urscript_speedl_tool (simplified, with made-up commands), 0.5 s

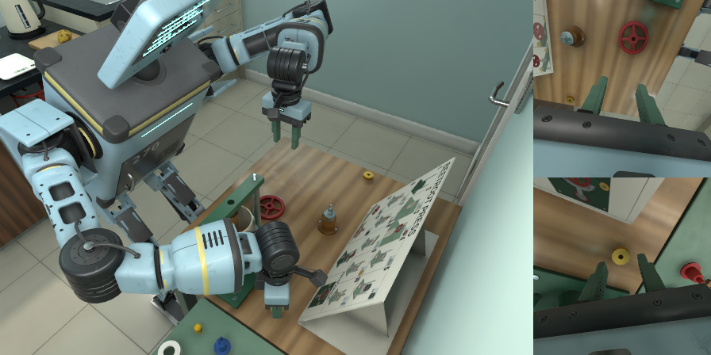R 4 766 396, 0 100 0, -3 0 -100, 46. L 34 586 744, 0 100 0, -83 0 56, 44. Base. Camera 1578, -2 69 72, 100 3 0

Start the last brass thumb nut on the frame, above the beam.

right: speedl(in_tool([0.000, -0.005, 0.050, -0.02, 0.01, 0.00]), a=5)
right: rq_move(149)
left: speedl(in_tool([0.000, -0.001, 0.001, 0.00, 0.00, 0.00]), a=5)
left: rq_move(153)
set_base([0.000, 0.000, 0.000])
